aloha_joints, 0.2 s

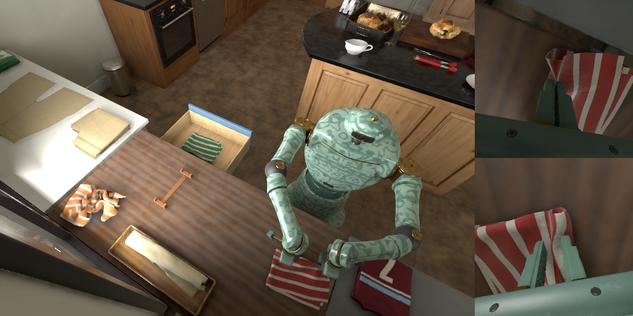R joints 119 5 -103 51 -109 105 92, 679 -64 838, 0 0 -100, -99 -16 0, 21. L joints 110 14 -77 66 -141 128 105, 648 89 871, 0 1 -100, 99 16 0, 2. Torso joints 136. Base. Camera 1019 -119 1920, -51 -28 -81, -50 87 2
[1.928, 0.247, -1.348, 1.154, -2.459, 2.242, 1.828, 0.02, 2.079, 0.093, -1.795, 0.885, -1.897, 1.834, 1.598, 0.19, 0.136, 0.000, 0.000, 0.000]

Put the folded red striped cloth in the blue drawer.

[1.928, 0.248, -1.348, 1.155, -2.459, 2.241, 1.829, 0.00, 2.079, 0.091, -1.795, 0.880, -1.896, 1.836, 1.594, 0.13, 0.136, 0.000, 0.000, 0.000]
